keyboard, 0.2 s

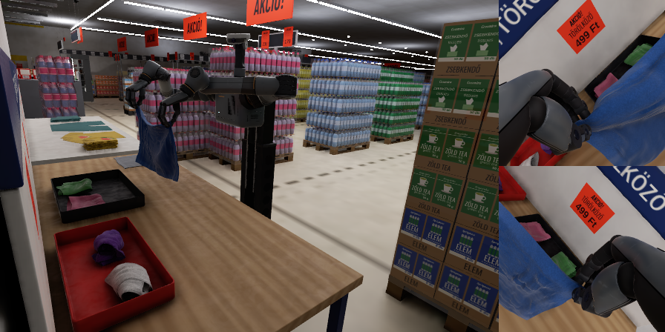R -567 161 1505, -4 100 -6, -55 -7 -83, 0, tips 18 43 122, 24 57 124, 6 56 124, -13 52 121. L -321 192 1189, -7 100 -3, 89 8 44, 3, tips 16 -40 121, 25 -59 123, 6 -59 124, -13 -55 121. Base. Camera 537, 1 29 96, 100 -4 0

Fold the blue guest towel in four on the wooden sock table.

L> x3
